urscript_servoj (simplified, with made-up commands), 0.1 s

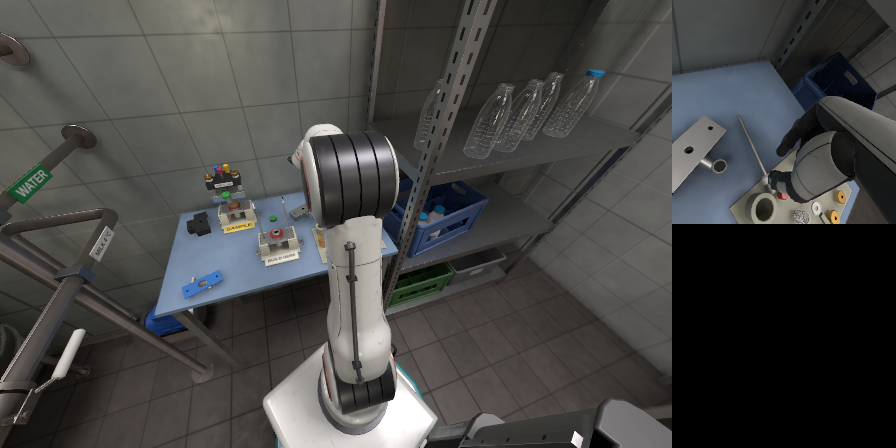R joints 27 13 106 -49 58 64, 531 -319 873, 0 14 -99, 6 -99 -14, 12, tips 21 43 177, 25 90 178, 6 62 106, -14 57 94, -31 56 84. Torso joints 391. Base. Camera 3 103 1461, 54 -46 -70, -65 -76 0
servoj([0.4669, 0.2293, 1.8550, -0.8534, 1.0176, 1.1173])
rq_move(232)
set_thumb([0.021, 0.043, 0.177])
set_index([0.025, 0.090, 0.178])
set_middle([0.006, 0.062, 0.106])
set_ring([-0.014, 0.057, 0.094])
set_little([-0.031, 0.056, 0.084])
set_torso([0.391])
set_base([0.000, 0.000, 0.0000])

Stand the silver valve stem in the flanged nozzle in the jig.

servoj([0.4075, 0.3994, 1.6308, -0.9915, 1.4117, 1.1079])
set_thumb([0.021, 0.042, 0.177])
set_index([0.026, 0.091, 0.178])
set_little([-0.030, 0.055, 0.084])
set_base([0.000, 0.000, 0.0001])
